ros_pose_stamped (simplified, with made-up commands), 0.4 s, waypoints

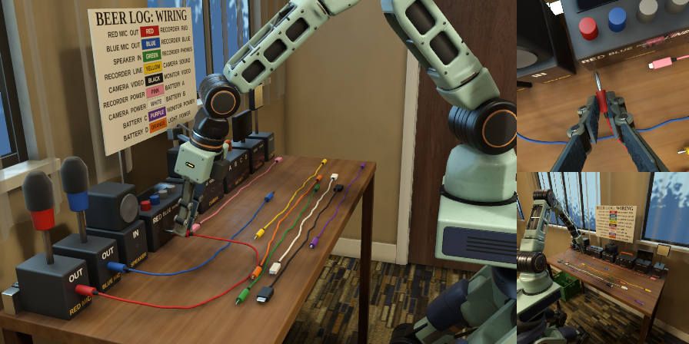R 582 232 68, 34 -1 -94, -2 -100 0, 14. Base. Camera 87 1077 480, 35 -89 -30, -93 -35 -3
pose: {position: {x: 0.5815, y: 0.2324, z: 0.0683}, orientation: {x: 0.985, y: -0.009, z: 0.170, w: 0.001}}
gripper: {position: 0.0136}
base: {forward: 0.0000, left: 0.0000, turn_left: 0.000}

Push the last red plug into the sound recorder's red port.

pose: {position: {x: 0.5848, y: 0.2305, z: 0.0675}, orientation: {x: 0.985, y: -0.010, z: 0.170, w: 0.002}}
gripper: {position: 0.0000}
